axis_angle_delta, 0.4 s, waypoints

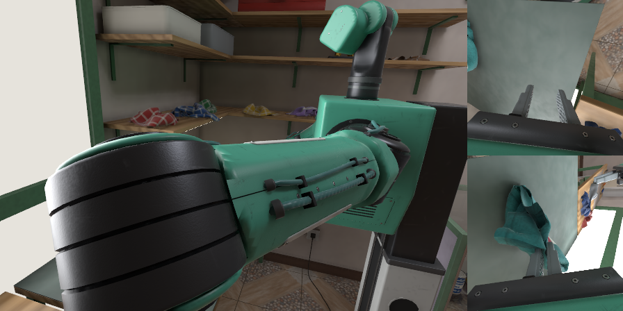R 495 -171 928, 29 75 -60, 3 62 78, 7. L 495 278 907, 15 -42 -89, 5 91 -42, 41. Base. Camera 178 726 1387, 25 -93 -28, -96 -28 5

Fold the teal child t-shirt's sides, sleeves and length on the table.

right position: 0.0 -3.2 -2.5; rotation: 0.00 0.12 0.99 0.5; gripper: 0.7
left position: 0.0 0.0 0.0
base: 0.0 0.0 0.0
